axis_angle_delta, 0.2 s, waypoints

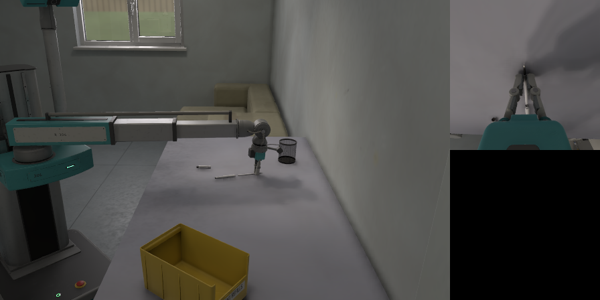R 644 700 15, -3 -6 -100, 87 -49 1, 5. Camera 1652 -460 703, -67 65 -36, 69 72 1

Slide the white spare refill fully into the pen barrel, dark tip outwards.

position: -0.5 -0.6 0.0; rotation: 0.57 0.07 0.82 1.1; gripper: 0.5
